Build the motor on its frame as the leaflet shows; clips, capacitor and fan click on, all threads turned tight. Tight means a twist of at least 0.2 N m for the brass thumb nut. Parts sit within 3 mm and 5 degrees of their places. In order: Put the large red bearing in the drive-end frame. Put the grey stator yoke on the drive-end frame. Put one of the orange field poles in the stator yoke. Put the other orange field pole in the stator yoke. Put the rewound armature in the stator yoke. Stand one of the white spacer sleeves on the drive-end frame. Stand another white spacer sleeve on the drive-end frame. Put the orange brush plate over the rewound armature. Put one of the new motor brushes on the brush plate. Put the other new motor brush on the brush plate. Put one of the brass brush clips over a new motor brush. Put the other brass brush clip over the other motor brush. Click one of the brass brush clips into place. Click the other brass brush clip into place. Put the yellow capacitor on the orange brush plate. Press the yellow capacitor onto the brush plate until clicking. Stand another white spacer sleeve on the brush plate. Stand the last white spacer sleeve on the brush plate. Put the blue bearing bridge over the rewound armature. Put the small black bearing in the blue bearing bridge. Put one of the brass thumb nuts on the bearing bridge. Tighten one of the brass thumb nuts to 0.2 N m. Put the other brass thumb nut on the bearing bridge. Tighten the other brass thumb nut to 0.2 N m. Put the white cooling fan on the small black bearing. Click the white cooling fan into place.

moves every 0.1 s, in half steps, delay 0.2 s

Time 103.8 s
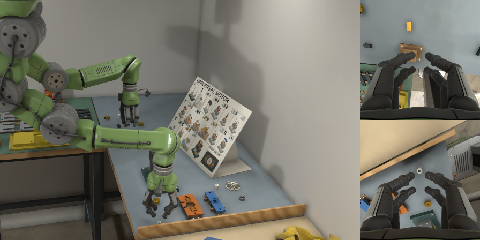C525 R499712539499600500400499506020t518482647i518518646m482518646r482482646e424636532 L459697670500600500540500408019t518517646i518483646m482483646r482517647e391639634

R496512499
R497524498
R497528498500500497500
R498522499
R499516502
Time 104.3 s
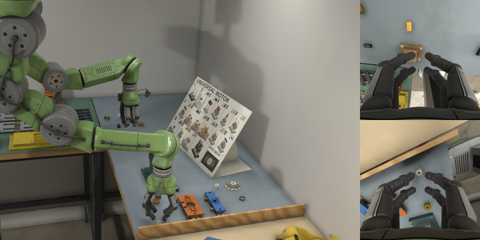C525 R499716539500600500400500507020t518482647i518518646m482518646r482482646e424638532 L459697670500600500540500408019t518517646i518483646m482483646r482517647e391639634

R500512500
hold
hold
hold
Rt500505500i500496500m500496500r500504500
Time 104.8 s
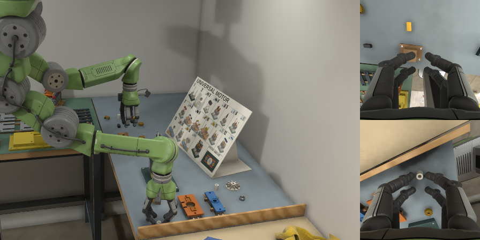C525 R499719539501600500400501507020t518482647i518518646m482518646r482482646e424639532 L459697670500600500540500408019t518517646i518483646m482483646r482517647e391639634

hold
Rt500505500i500496500m500496500r500504500
Rt500505500i500495500m500495500r500505500
Rt500505500
Rt500500499i500501500m500495500r500505500
Rt500499499i500500499m500495500r500505500
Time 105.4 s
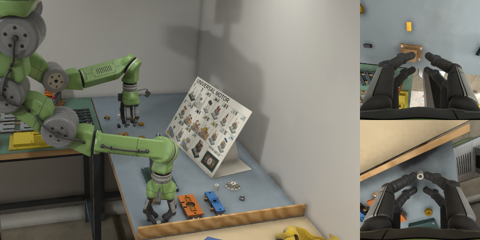C525 R499719539501600500400501506010t518488647i518514647m482512646r482488646e424639532 L459697670500600500540500408019t518517646i518483646m482483646r482517647e391639634

Rm500495500r500505500
Rm500495500r500505500
Rt500503499i500496499m500497499r500503499
Rt500507497i500489496m500491495r500509495
Rt500511495i500484493m500486492r500514492
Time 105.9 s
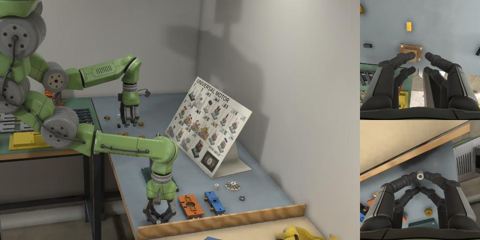C525 R499719539501600500400501506012t518487647i518515646m482507647r482493647e424639532 L459697670500600500540500408019t518517646i518483646m482483646r482517647e391639634

Rt500511495i500484493m500486492r500514492
Rm500486493r500514493
Ri500485494
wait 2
R497478500
R496456502
